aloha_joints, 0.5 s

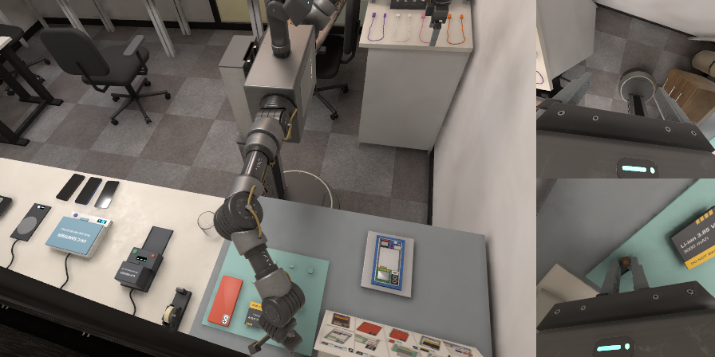R joints 7 103 -45 63 -61 28 3, 215 -829 26, 0 0 -100, -88 48 0, 20. L joints 139 23 -134 82 -77 46 137, 560 303 302, 0 0 -100, 0 -100 0, 110. Torso joints 719. Base. Camera 364 -984 1128, -26 52 -81, 96 25 -14
[2.420, 0.408, -2.339, 1.438, -1.351, 0.797, 2.383, 1.00, 0.118, 1.795, -0.783, 1.093, -1.059, 0.488, 0.048, 0.18, 0.719, 0.000, 0.000, 0.000]

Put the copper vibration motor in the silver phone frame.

[2.419, 0.408, -2.339, 1.437, -1.351, 0.797, 2.383, 1.00, 0.123, 1.785, -0.794, 1.093, -1.049, 0.481, 0.051, 0.18, 0.719, 0.000, 0.000, 0.000]
